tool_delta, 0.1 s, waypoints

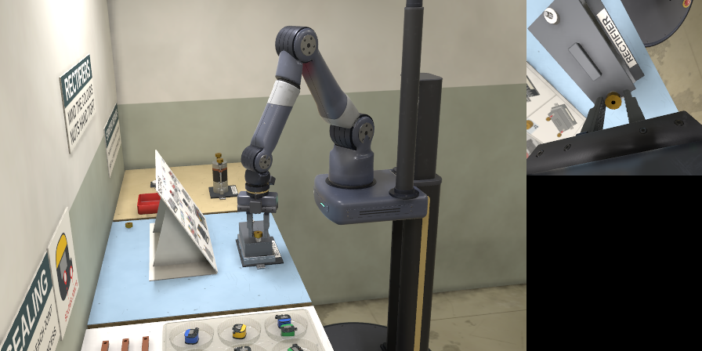R -30 678 1542, -1 100 0, 99 1 -16, 33. Base. Camera 771, -1 31 95, 100 2 0

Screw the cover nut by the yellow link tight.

R500500500500500428500 B500500500
